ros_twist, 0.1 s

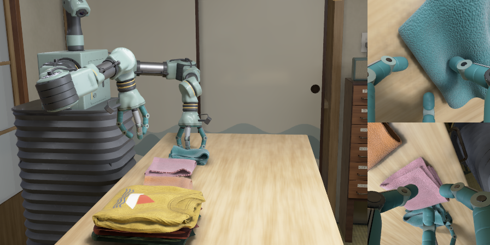R 330 -253 970, 14 14 -98, -51 86 5, 34, tips 0 -25 147, 22 13 147, -22 13 147. L 452 34 839, 1 -19 -98, -1 -98 19, 64, tips 0 40 146, 34 -20 147, -34 -20 146. Base. Camera 749 -1613 1290, -19 96 -20, 98 18 -3

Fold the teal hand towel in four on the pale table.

right_twist: {linear: {x: 0.000, y: 0.000, z: 0.000}, angular: {x: 0.00, y: 0.00, z: 0.00}}
right_gripper: {position: 0.035}
right_thumb: {thumb_x: 0.000, thumb_y: 0.000, thumb_z: 0.000}
right_index: {index_x: 0.000, index_y: 0.000, index_z: 0.000}
right_middle: {middle_x: 0.000, middle_y: 0.000, middle_z: 0.000}
left_twist: {linear: {x: 0.002, y: -0.008, z: 0.000}, angular: {x: -0.04, y: 0.01, z: 0.01}}
left_gripper: {position: 0.051}
left_thumb: {thumb_x: 0.000, thumb_y: -0.046, thumb_z: -0.011}
left_index: {index_x: -0.055, index_y: 0.030, index_z: -0.016}
left_middle: {middle_x: 0.057, middle_y: 0.031, middle_z: -0.011}
cmd_vel: {linear: {x: 0.000, y: 0.000}, angular: {z: 0.00}}
